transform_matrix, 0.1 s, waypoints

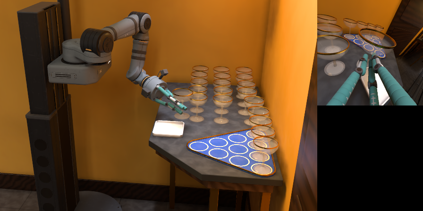R 508 -30 88, 79 -55 -28, -9 -54 83, 15. Base. Camera 672 -1604 801, -15 90 -40, 99 17 1
matrix: 0.613 -0.088 0.785 0.508 0.631 -0.544 -0.553 -0.030 0.476 0.834 -0.278 0.088; gripper: 0.015
base: 0.000 0.000 0.000

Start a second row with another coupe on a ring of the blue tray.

matrix: 0.598 -0.079 0.798 0.570 0.644 -0.546 -0.536 -0.108 0.477 0.834 -0.276 0.084; gripper: 0.010
